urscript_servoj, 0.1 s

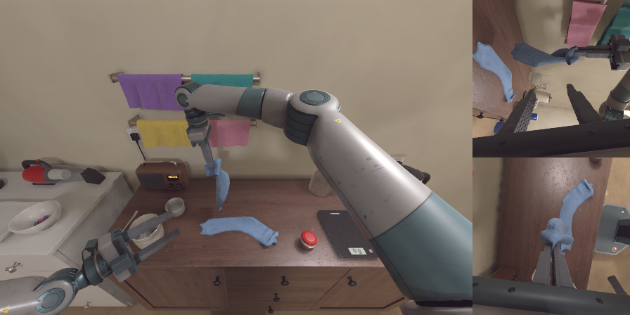R joints 104 -6 -95 63 102 -98 158, 640 104 424, 0 -14 -99, -100 0 0, 5. L joints 53 84 -103 142 -91 -29 -115, 428 204 345, 66 -75 -5, 22 13 97, 64. Torso joints 752. Base. Head 0 35. Camera 143 3 802, 82 0 -58, 0 -100 0
servoj([1.8109, -0.1020, -1.6653, 1.1036, 1.7793, -1.7032, 2.7593]) # right
rq_move(246) # right
servoj([0.9240, 1.4673, -1.7969, 2.4768, -1.5823, -0.5092, -2.0060]) # left
rq_move(127) # left
set_torso([0.752])
set_base([0.000, 0.000, 0.0000])
set_head([0.0003, 0.6097])

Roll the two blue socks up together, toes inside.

servoj([1.8674, -0.1455, -1.6558, 1.0706, 1.8294, -1.7411, 2.7707]) # right
servoj([0.9259, 1.4692, -1.7954, 2.4795, -1.5781, -0.5066, -2.0079]) # left
set_torso([0.751])
set_base([0.000, 0.000, 0.0001])
set_head([-0.0015, 0.6096])
